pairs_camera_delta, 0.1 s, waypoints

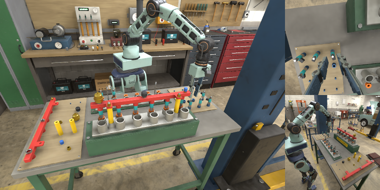R 303 -8 871, -4 85 53, -91 19 -36, 32. Base. Camera 567, 3 -84 -54

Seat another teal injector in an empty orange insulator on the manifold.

position x=-1 y=+25 z=+16 rotation rx=+0.0 ry=+0.0 rz=-0.1
